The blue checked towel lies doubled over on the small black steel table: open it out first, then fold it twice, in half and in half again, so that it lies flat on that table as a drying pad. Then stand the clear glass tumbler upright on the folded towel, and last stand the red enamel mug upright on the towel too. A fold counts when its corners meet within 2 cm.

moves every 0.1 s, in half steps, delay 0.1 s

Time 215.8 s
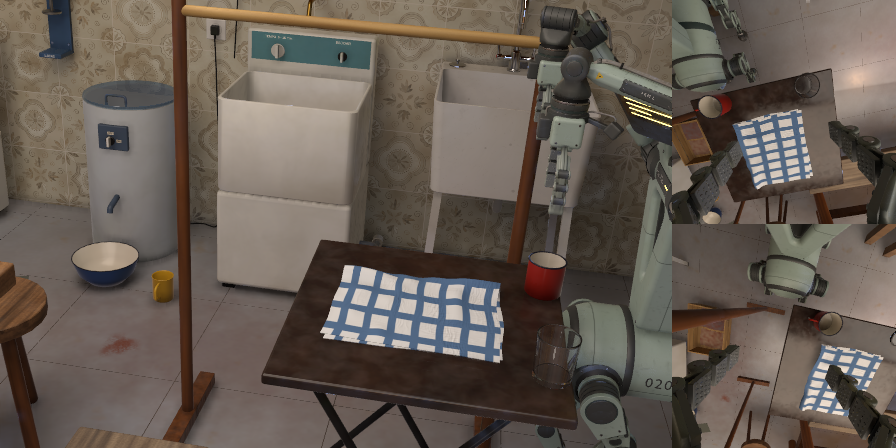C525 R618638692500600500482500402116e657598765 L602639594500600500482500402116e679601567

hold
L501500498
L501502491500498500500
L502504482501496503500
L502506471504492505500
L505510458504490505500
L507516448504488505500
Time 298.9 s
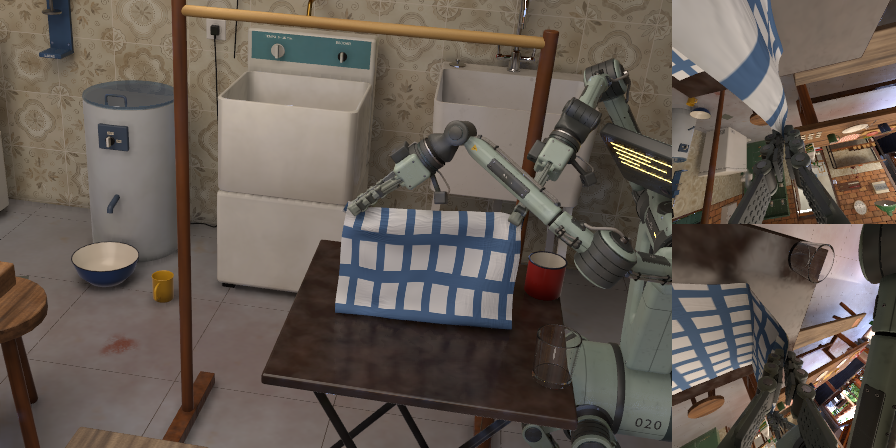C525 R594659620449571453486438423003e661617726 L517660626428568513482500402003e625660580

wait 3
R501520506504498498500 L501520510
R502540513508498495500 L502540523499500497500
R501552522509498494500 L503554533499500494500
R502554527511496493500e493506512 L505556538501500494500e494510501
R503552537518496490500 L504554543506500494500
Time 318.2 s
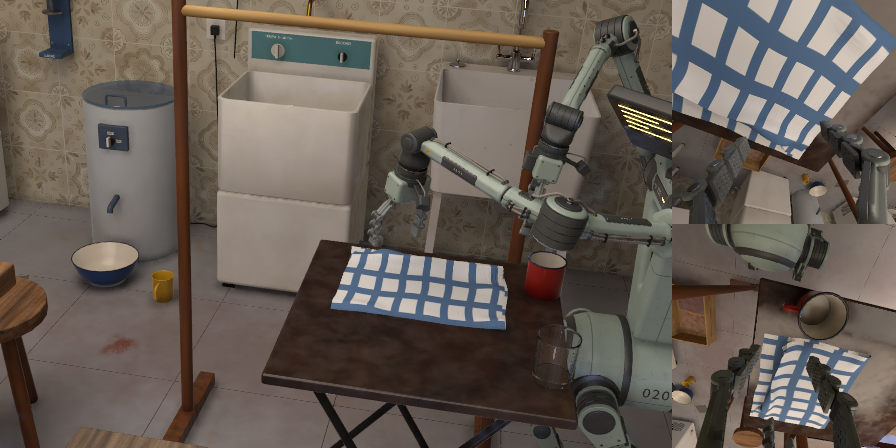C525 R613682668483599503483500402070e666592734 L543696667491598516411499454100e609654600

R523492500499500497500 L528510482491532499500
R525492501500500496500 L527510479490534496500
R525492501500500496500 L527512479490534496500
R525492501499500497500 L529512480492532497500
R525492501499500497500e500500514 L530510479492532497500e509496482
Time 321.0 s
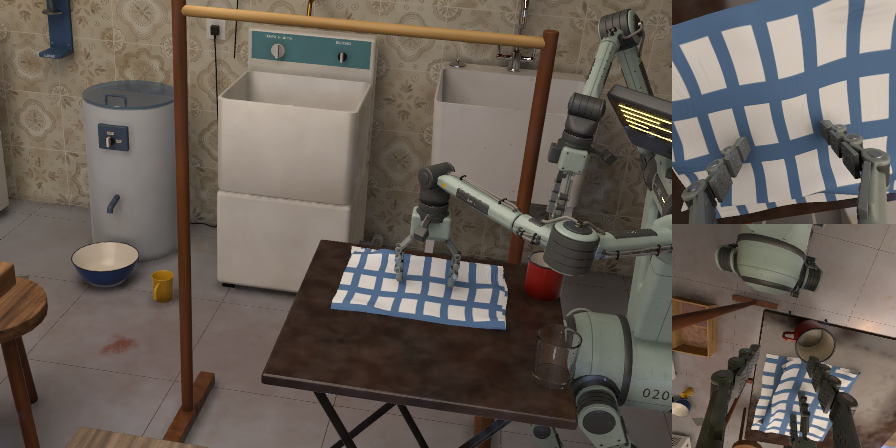C525 R627677669490599502482500402070e669591741 L558716656500600500402500517100e613661590

L503506521
L507506542
L510506556
L512506560e484496537
L511506561e486496538
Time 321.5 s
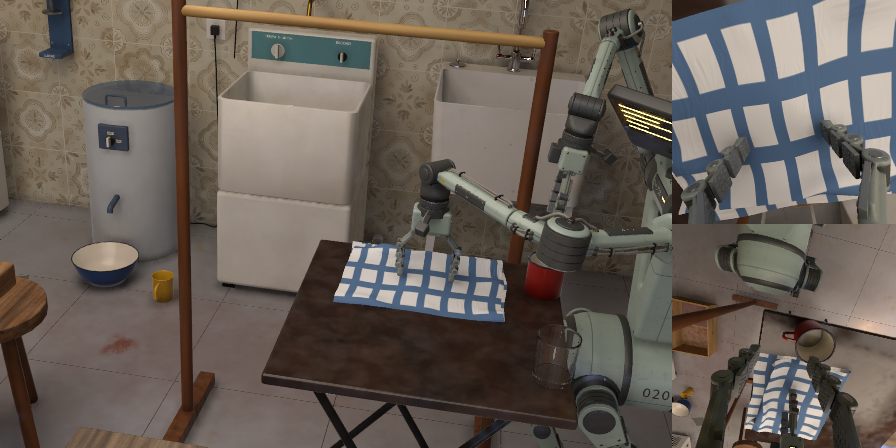C525 R627677669490599502482500402070e668591740 L560716667500600500402500517100e609660597

L510506563e486500541
L510504563e487500544
L512504564e489496545
L513504562
L512504560
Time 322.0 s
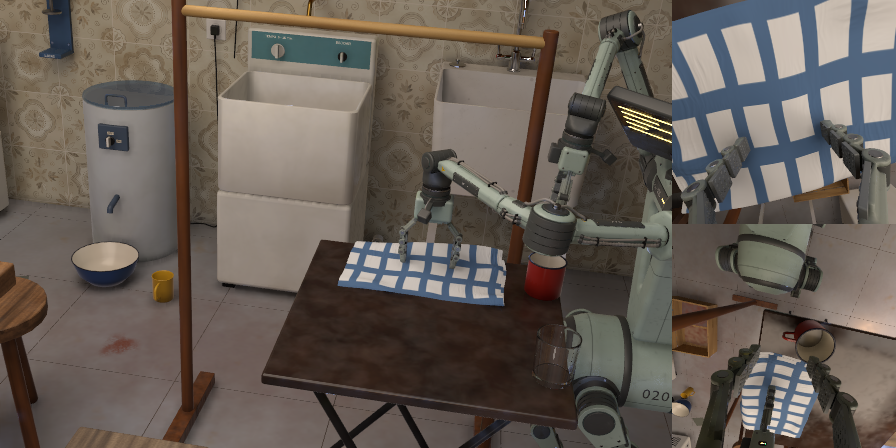C525 R627677669490599502482500402070e669592741 L563716683500600500402500517100e606659610

L509504553
L506504539
L505504522
L502504508
hold
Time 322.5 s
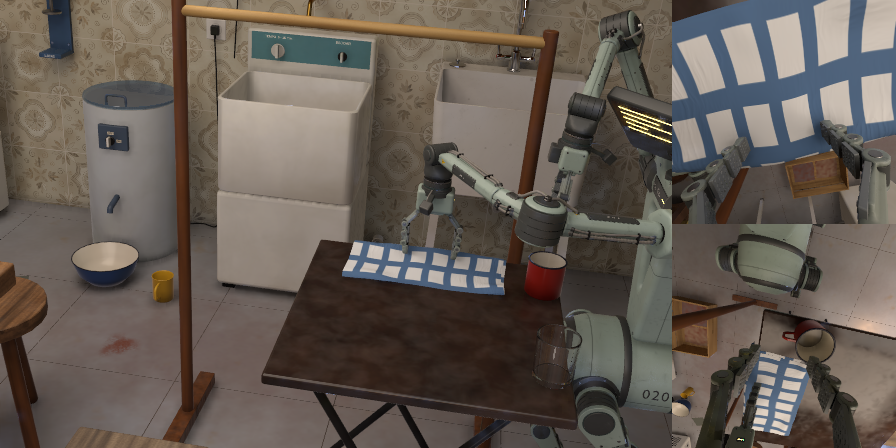C525 R627677669490599502482500402070e669592741 L565716692500600500402500517100e604660616

hold
hold
hold
hold
hold
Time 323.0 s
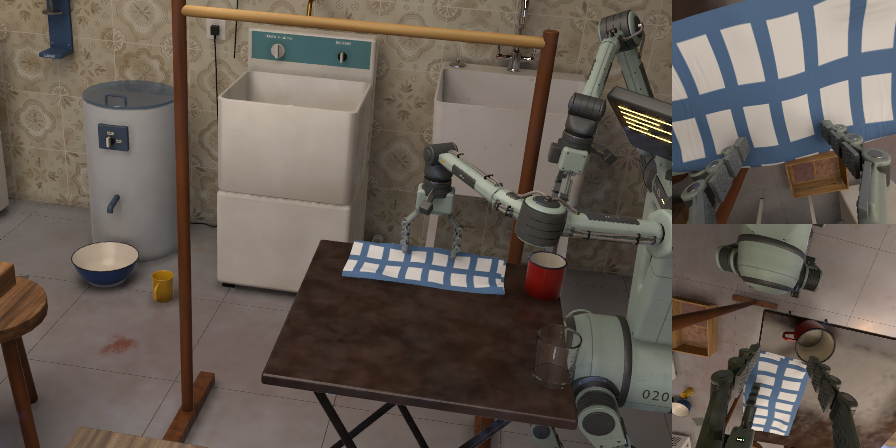C525 R627677669490599502482500402070e669592741 L565716692500600500402500517100e604660616

hold
hold
hold
hold
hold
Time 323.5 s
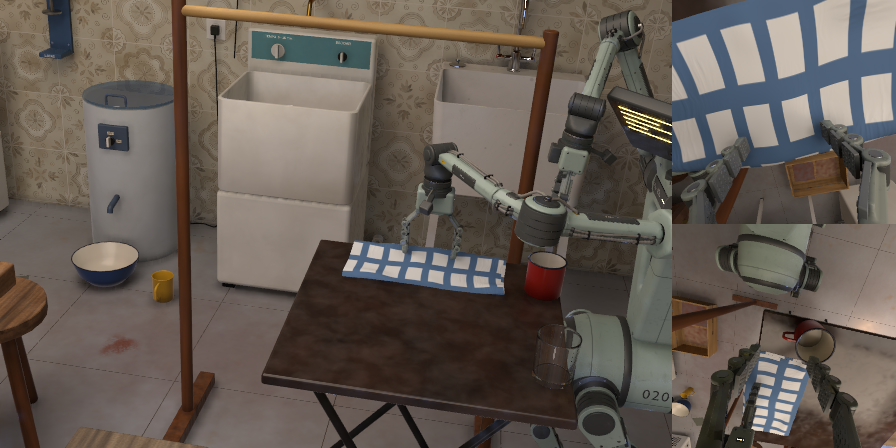C525 R627677669490599502482500402070e669592741 L565716692500600500402500517100e604660616

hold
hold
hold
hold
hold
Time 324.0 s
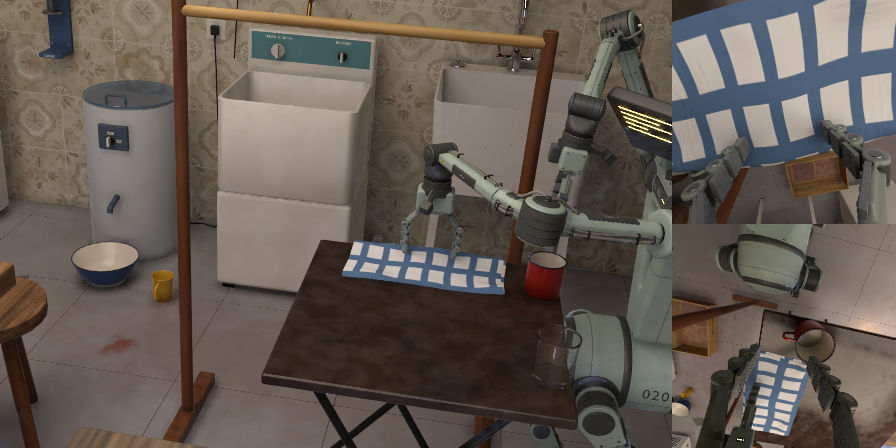C525 R627677669490599502482500402070e669592741 L565716692500600500402500517100e604660616

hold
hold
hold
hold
L499504497
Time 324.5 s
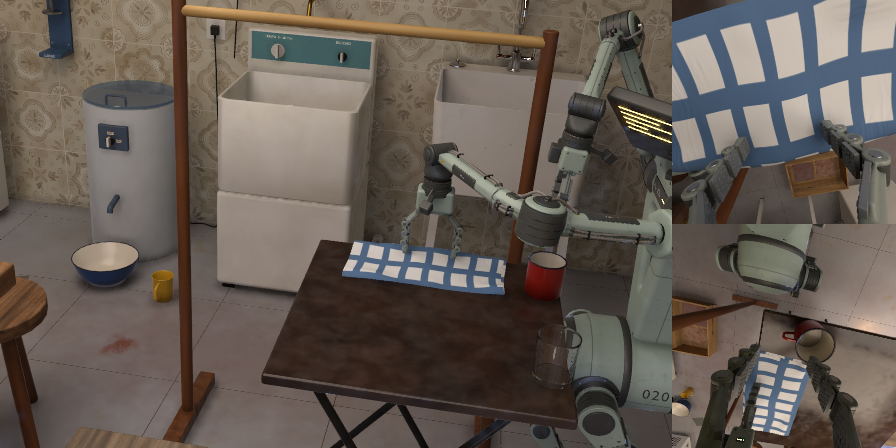C525 R627677669490599502482500402070e669592741 L565716692500600500402500517100e604660616

L495504478
L490504456
L486506439
L485506434e512502446
L484506431e514500447
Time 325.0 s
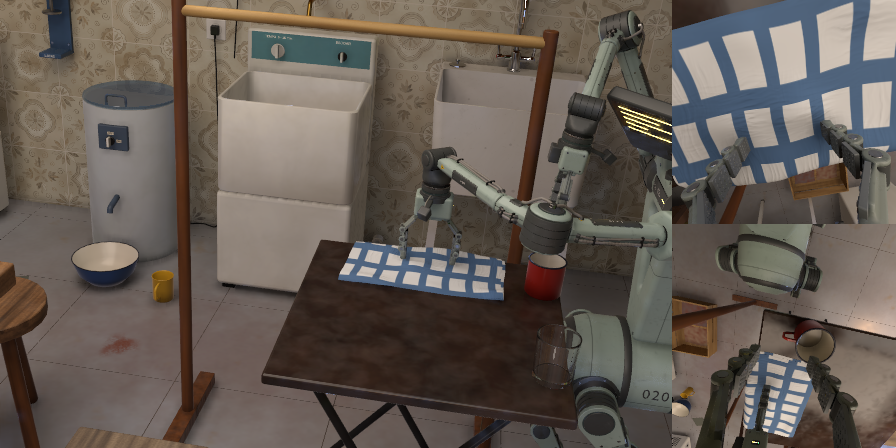C525 R627677669490599502482500402070e669591741 L562716680500600501402500517100e606660607

L484506431e515498453
R500502500 L484506431
L484506431
L483506433
L481506439500496500500
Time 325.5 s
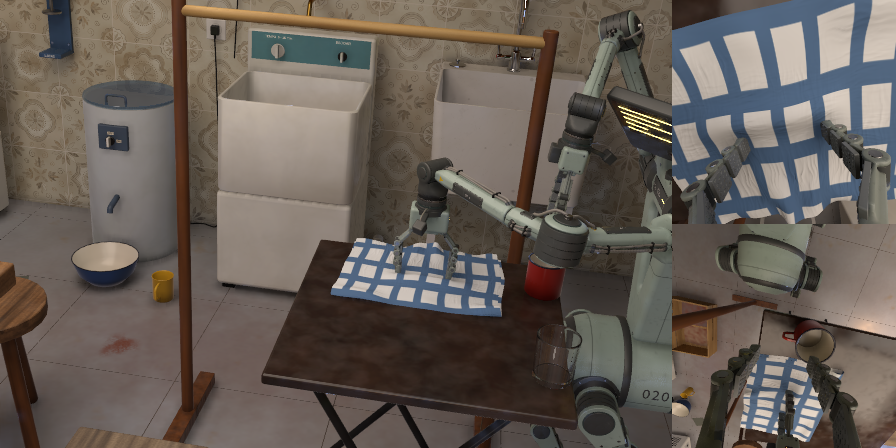C525 R627677669490599502482500402070e669592741 L558716662500600501402500517100e610661595

L482506453500488500500
L485506467498480499500
L487506475498476499500
L486506477500476500500
L484506476500474500500
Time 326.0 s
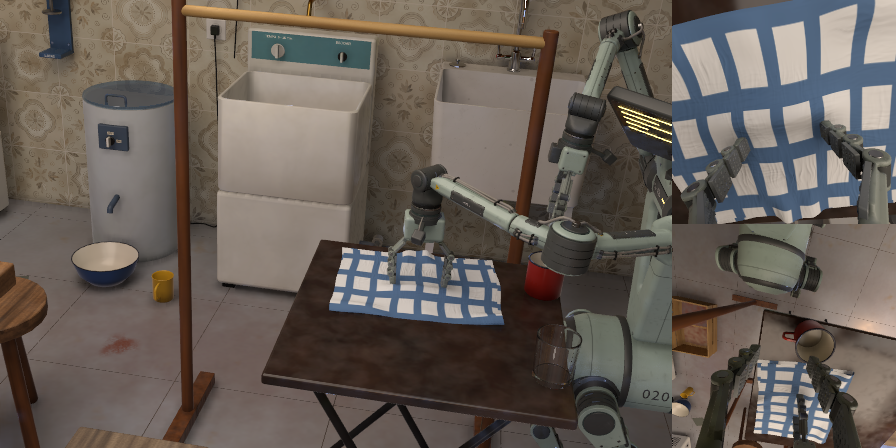C525 R627677669490599502482500402070e669592741 L554716654500600501400500500100e612661591

L484506476498474499500e503494495
L485506479498474499500
L483506478500474500500
L484506476500476500500
L485506479500476500500
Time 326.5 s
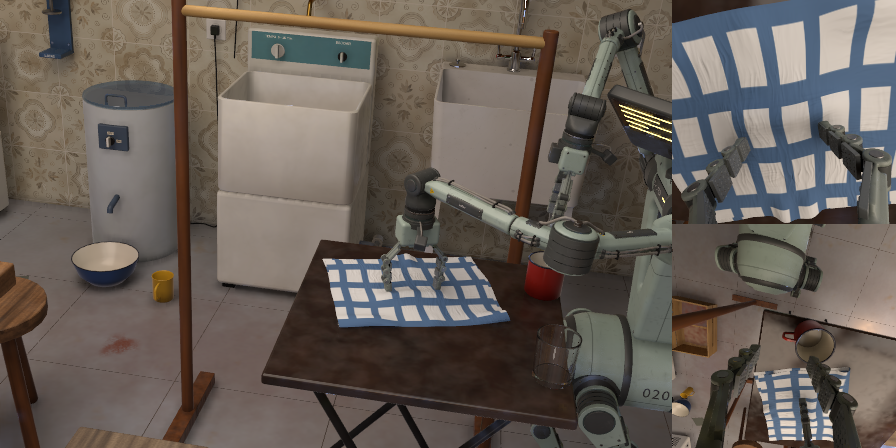C525 R627677669490599502482500402070e669591741 L550716648500600501403501477100e613661590

L490506486499474502500
L494506491499474502500
L496506495500474500500
L499506497500474500500
L501506498500476500500
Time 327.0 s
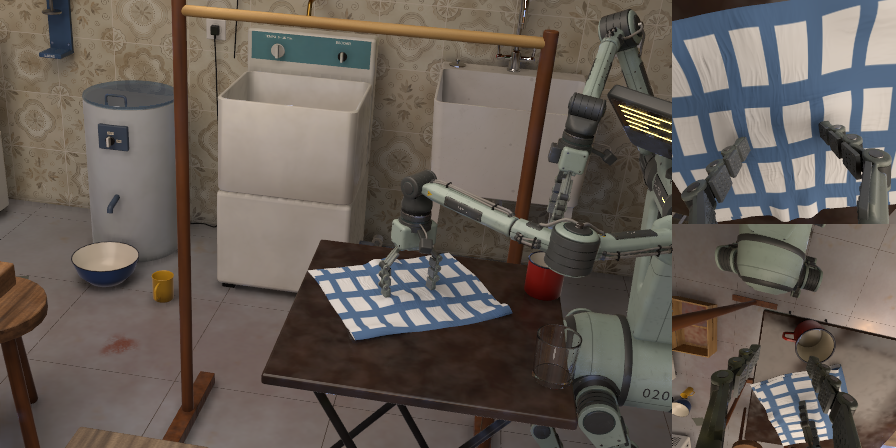C525 R627677669490599502482500402070e669591741 L548716646500600501411500455100e613661590

L499506497500476500500
L498506499498474499500
L498506499498474499500
L500506500500474500500e500494500
L501506498500474500500
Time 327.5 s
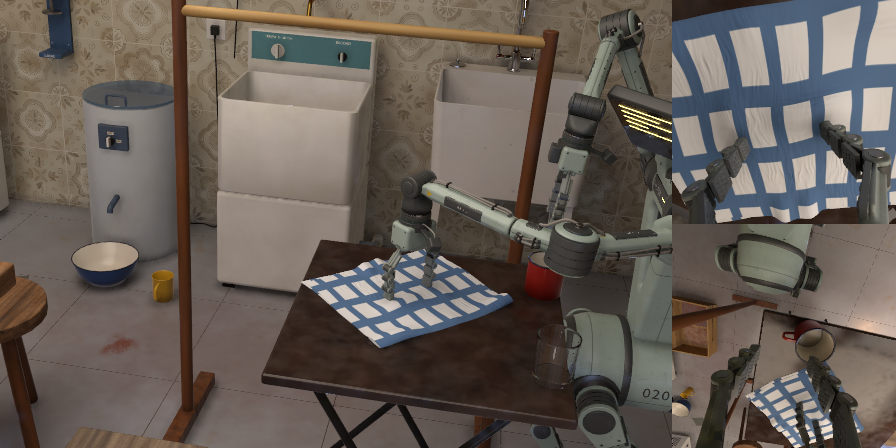C525 R627677669490599502482500402070e669591741 L548716645500600501424500435100e613661590

L501506498500474500500
L501506498500474500500
L506506499500476500500
L510506499501478498500
L512506500501478498500
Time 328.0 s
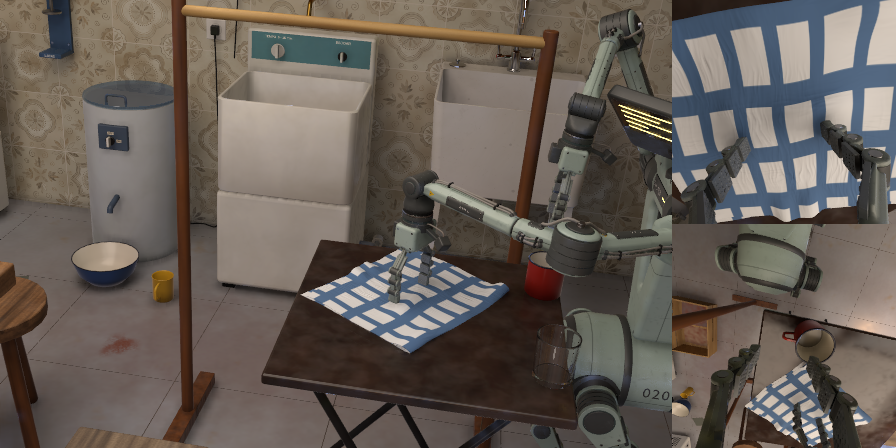C525 R627677669490599502482500402070e669591741 L549716645500600501440500420100e613660589

L513506501500478500500
L515506502500478500500
L515506502501478498500
L515506502499478497500
L515506502499478497500
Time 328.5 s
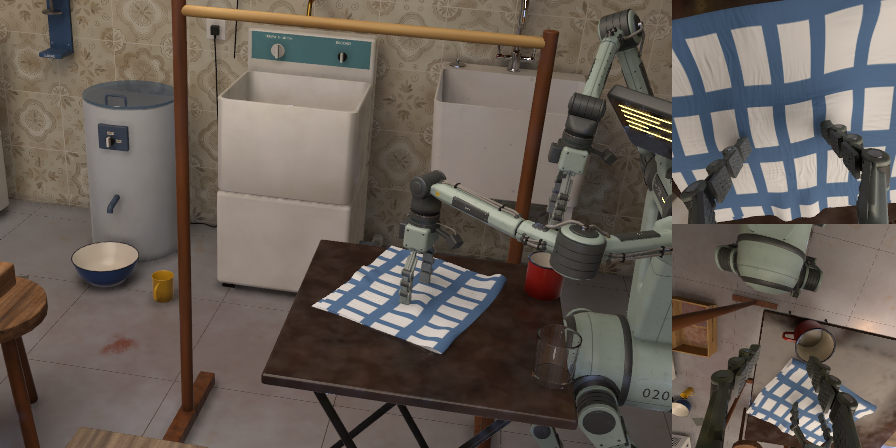C525 R627677669490599502482500402070e669591741 L553716645499600500457500410100e615661587

L517506503501480498500
L518506502501480498500e506496490
L516506501501478498500
L515506502501478498500
L513506501501482498500
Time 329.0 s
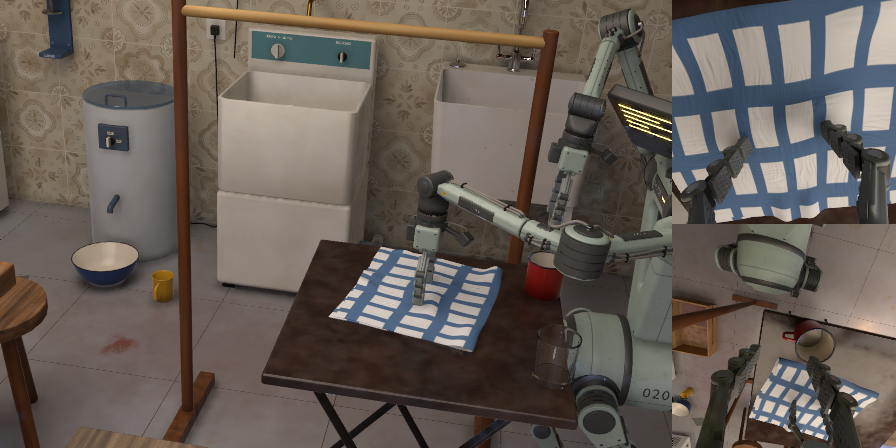C525 R627677669490599502482500402070e669591741 L557716646499600500476500403100e616660584

L511506502501484498500
L506506501
L504506500
hold
hold
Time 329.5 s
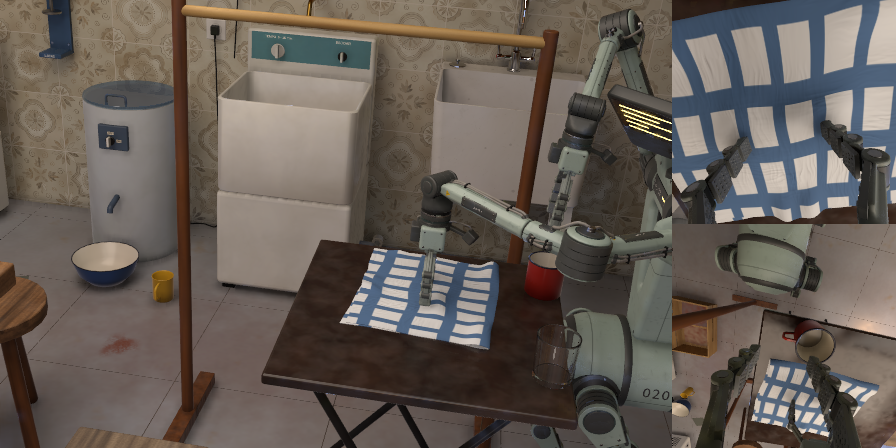C525 R627677669490599502482500402070e669591741 L558716646499600500482500402100e616660584

L500482500
L495460497501500498490
L469458485503502502470
L442472471501502506500
L423484461500504507500e490490520
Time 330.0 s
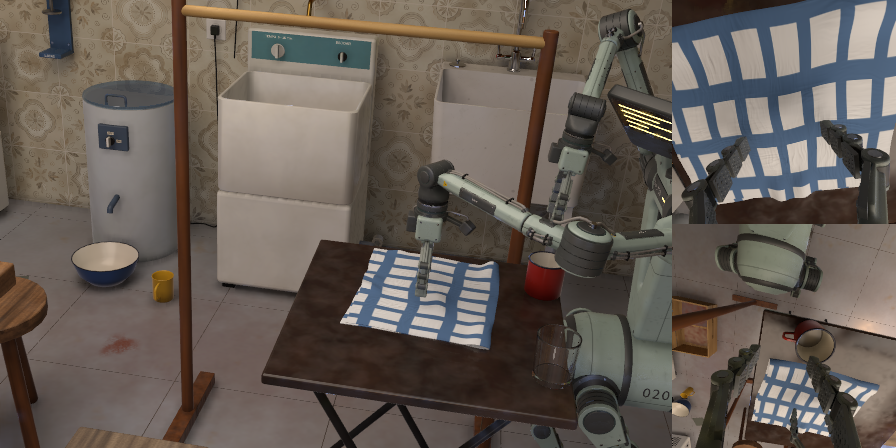C525 R627677669490599502482500402070e669591741 L552708643498600501481501402096e616658585

L415490459502506508500e487492525
L413492455502504508500e483498532
L414494456502504508500e482498536
L423498461501504510500
L437504468499504509500
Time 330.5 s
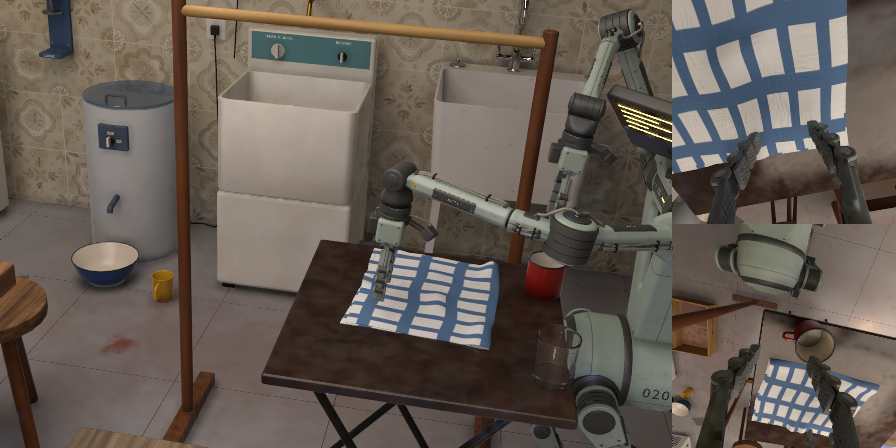C525 R627677669490599502482500402070e669591741 L529706631492600503477502403070e611657595

L459518479
L478530493
L494530513
L504520531
L510508544
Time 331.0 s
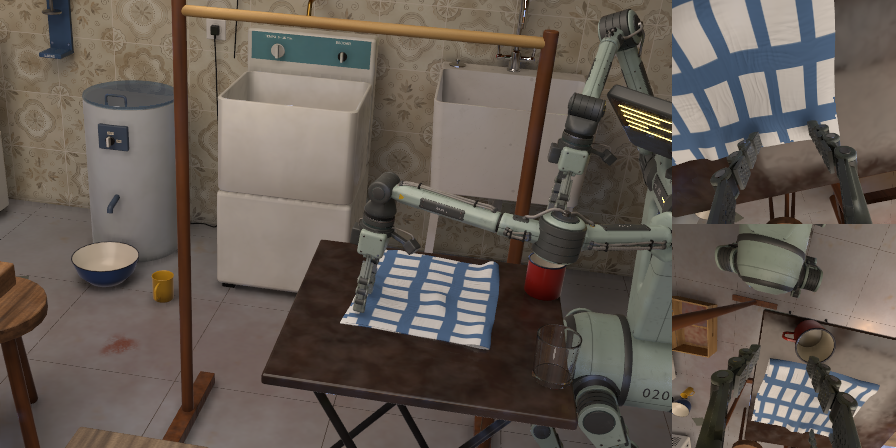C525 R627677669490599502482500402070e669591741 L524712632490599503476501403070e609660599

L513502551
L515500552
L515500552e497494512
L515500552e495492516
L515498552
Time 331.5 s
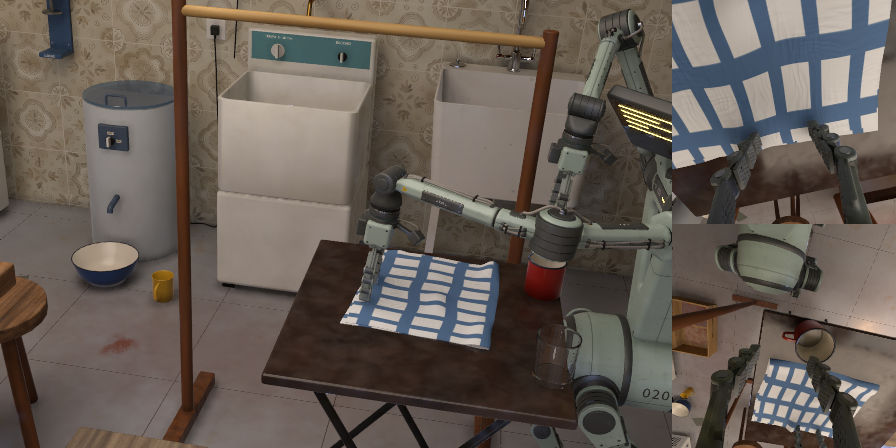C525 R627677669490599502482500402070e669591741 L528712646490599503476500403070e608659602

L516500550
L515502552
L513500551
L513500551
L513500551
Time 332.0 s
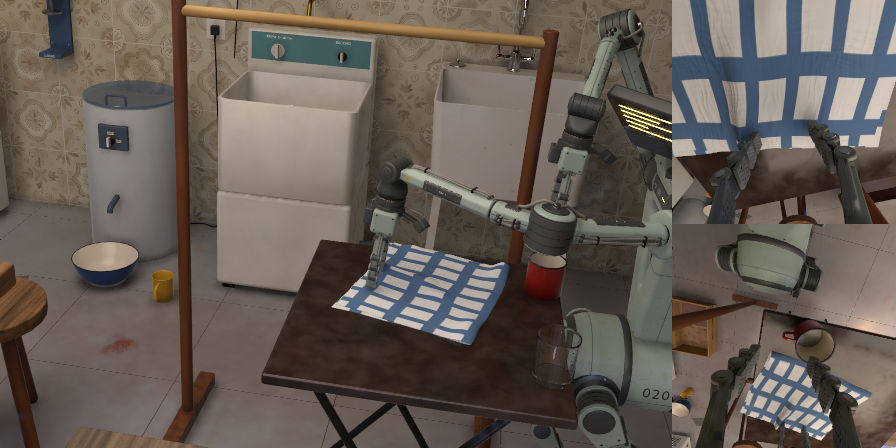C525 R627677669490599502482500402070e669591741 L532712660490599503476500403070e606659608

L513500551e497492524
L514500553
L512498552
L512500552
L513500551
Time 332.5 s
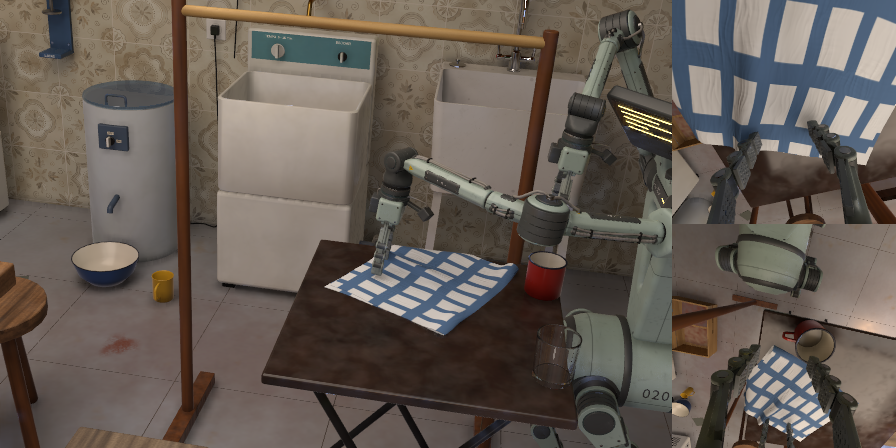C525 R627677669490599502482500402070e669592741 L536712675490599503476500403070e605658616

L513500551
L513498551
L513494548
L514484542
L513466525e502480513
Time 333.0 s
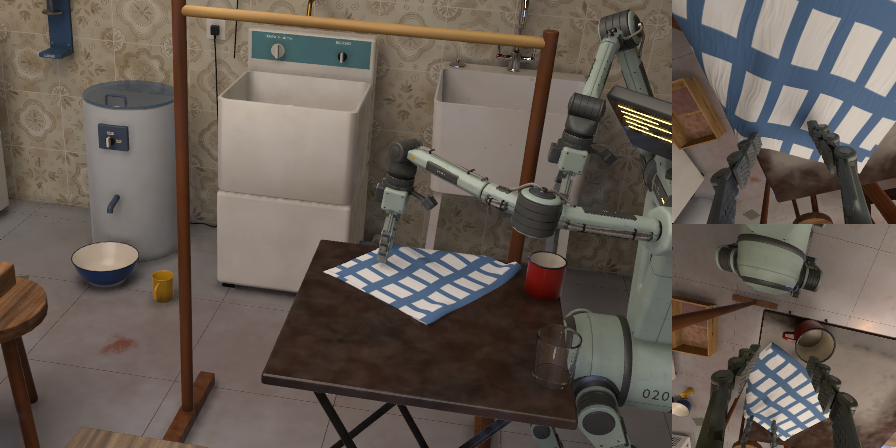C525 R627677669490599502482500402070e669592741 L539711688490599503476500403070e604658625

L510450506e504470500
L510438492502500501500e506464490
L510430485501500503500
L509418478501500503500
L510414476501500503500
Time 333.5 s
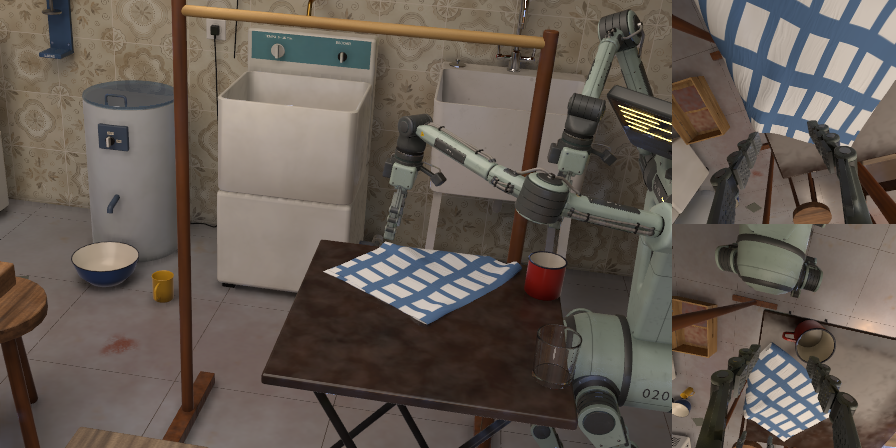C525 R627677669490599502482500402070e669591741 L542693686488599503476500403070e606648622

L508430479501500503500
L507450485
L503474492
L499494497500500500500
hold
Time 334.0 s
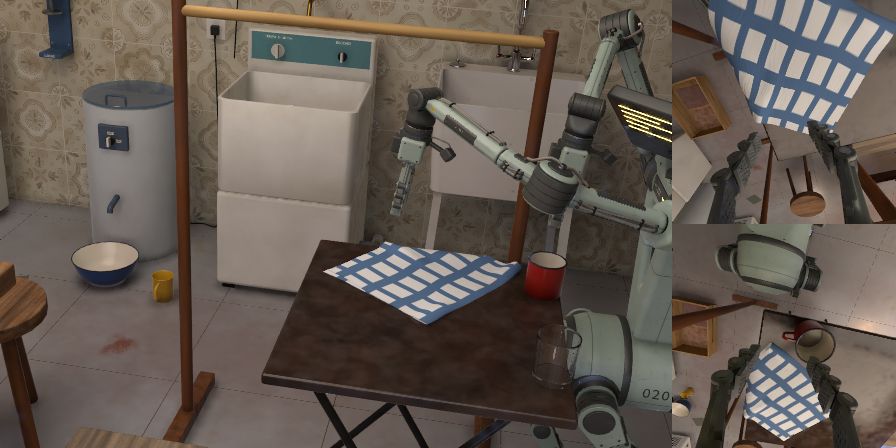C525 R627677669490599502482500402070e669591741 L544681682487599504476501403070e607643620

hold
hold
hold
L500500500
hold
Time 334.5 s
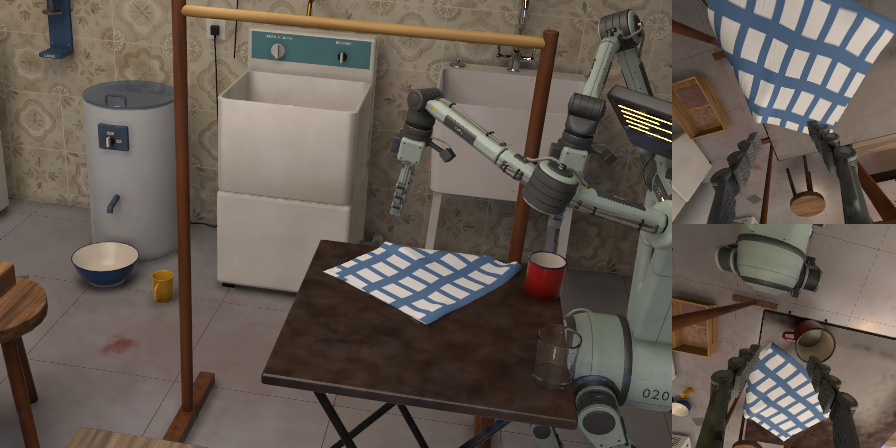C525 R627677669490599502482500402070e669591741 L543681682487599504476501403070e607643620

L503504499500502500531
L507514497499510497500
L509526494498516496500
L512538491496522495500
L518546490497528493500e498516480
L519550488496530491500
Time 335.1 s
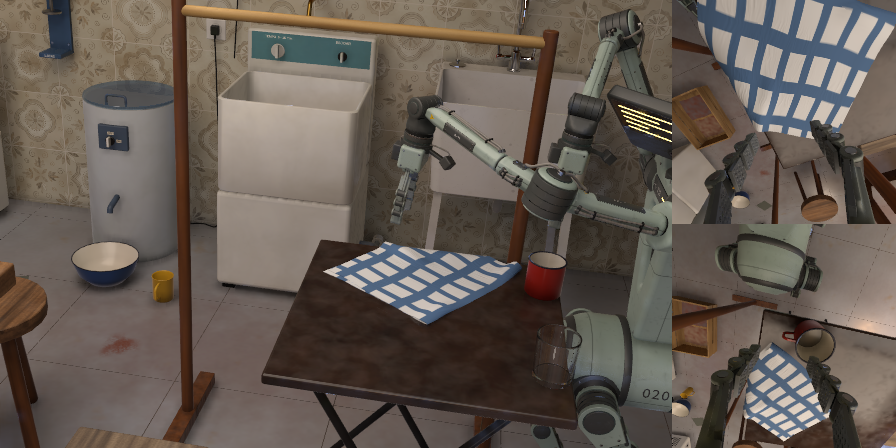C525 R627677669490599502482500402070e669591741 L546688681490599504462500407088e607647616

L519552488495530492500
L519552488495532492500
L517548487497530493500
L515546491497526493500
L511544493497520493500
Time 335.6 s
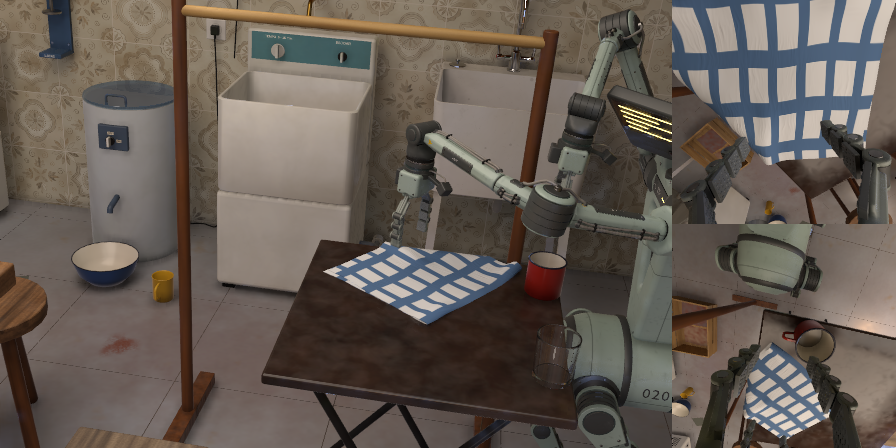C525 R627677669490599502482500402070e669591741 L551702678498600502437500422101e606654612

L505546496498510496500
L504548498
L503542499e500514493
L500532500e500508496
L500520500
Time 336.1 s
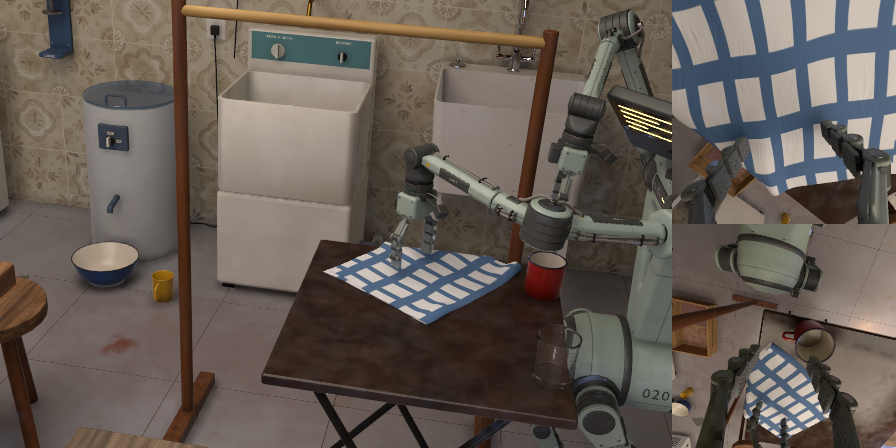C525 R627677669490599502482500402070e669591741 L552714677500600500432500427101e606659610

L498514496500496500500
L494506482500486500500
L493504470500478500500
L492504464500474500500
L492504464500472500500
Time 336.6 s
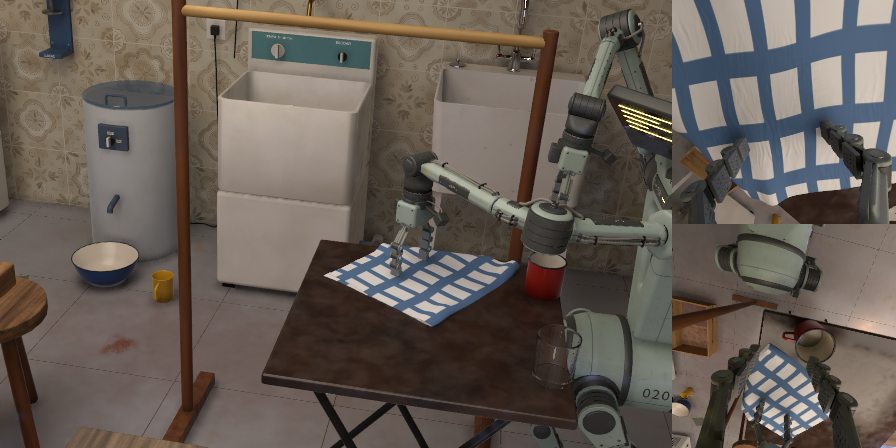C525 R627677669490599502482500402070e669591741 L551716673500600501441500419101e606660607

L492504464500470500500
L492504464500472500500
L494504464498472499500
L497504460499472497500
L498504454500474500500e509496470
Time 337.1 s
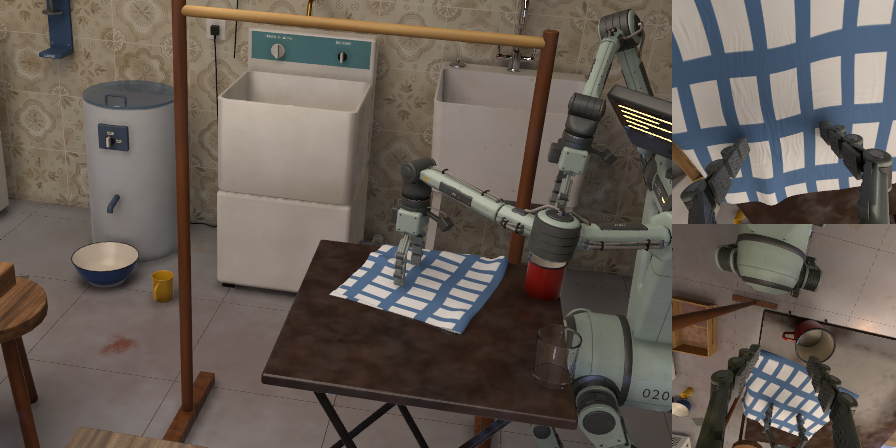C525 R627677669490599502482500402070e669591741 L550716664500600501464500407101e608661601

L500504451500478500500e516492463
L502504447498480499497e516500463
L504504448498480499509e515504465
L506504452498482499500
L506504464500486500500
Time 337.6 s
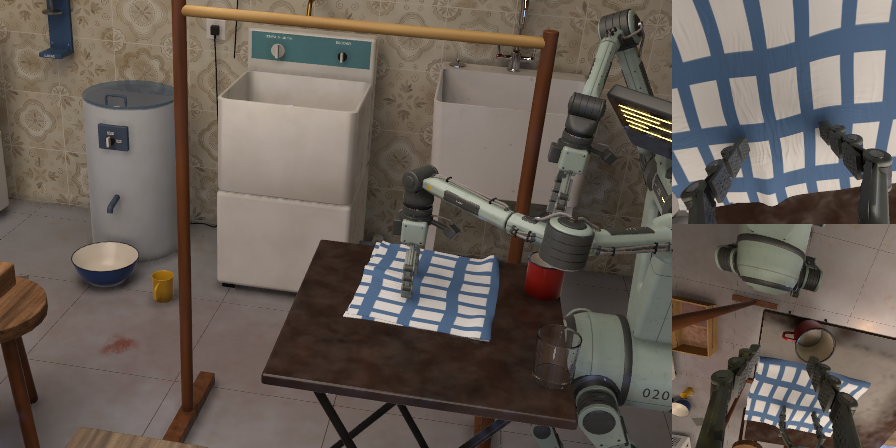C525 R627677669490599502482500402070e669591741 L550716651499600501483501401100e612660591

L503506480
hold
hold
hold
hold
L499480497498500499490
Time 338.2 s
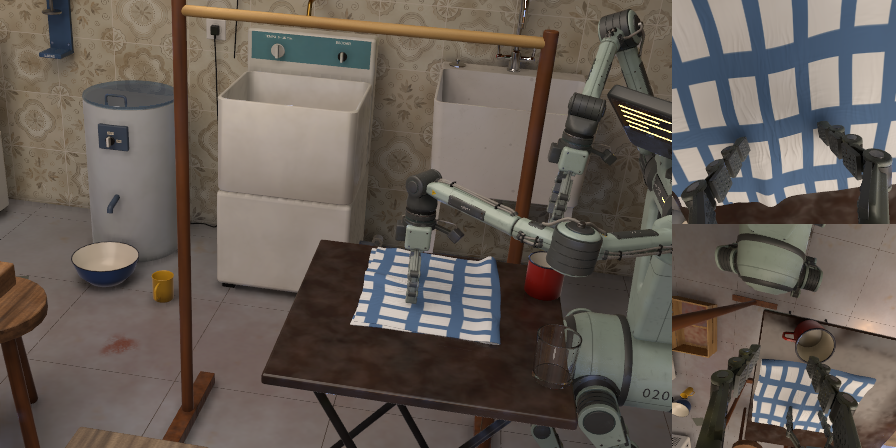C525 R627677669490599502482500402070e669591741 L551716647499600501488501401100e613660589

L499454502498502499490
L494438525501504503470
L490436546
L485436566500502504500e481464557
L482436578500502507500e483460565
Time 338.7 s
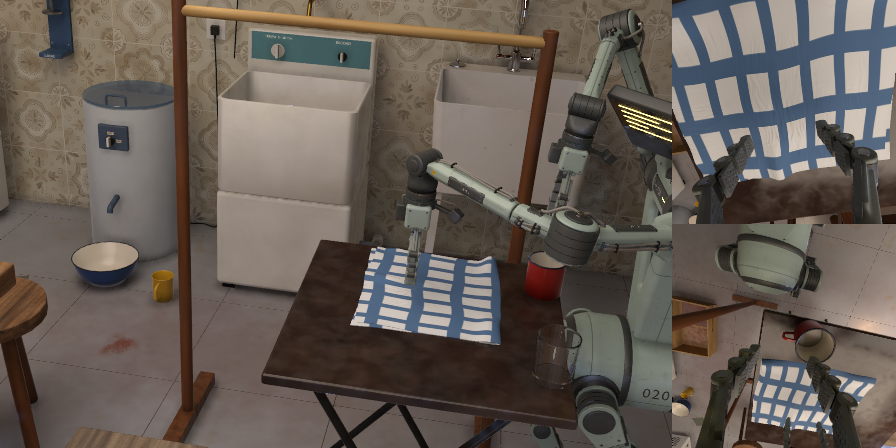C525 R627677669490599502482500402070e669591741 L549702654498600501486501401078e610653597

L483436581500502507500
L481436580500502507500
L480438577502502508500
L483446572503502507500
L487456555501502506500
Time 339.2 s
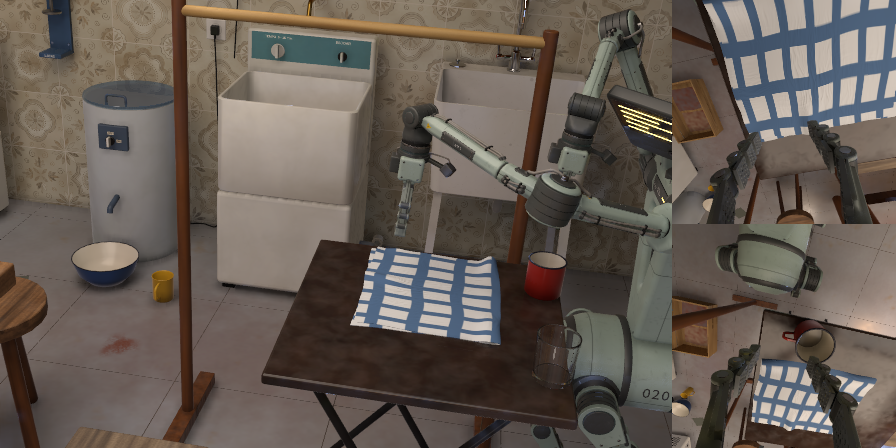C525 R627677669490599502482500402070e669591741 L544685676492600502484501401070e607645619

L490470539500502504500
L495486520
L499496506
L500500500502500501500
hold
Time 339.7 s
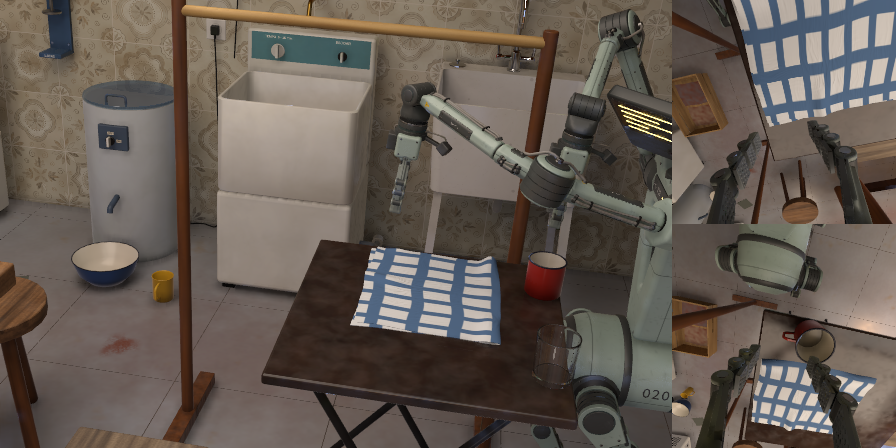C525 R627677669490599502482500402070e669591741 L542679683490599502483500402070e607643625

R498500499
R478502501499500502500e497500493
R431508502500500507500e486506482
R382512509502500513500e475512468
R356512519503500518500e471516463
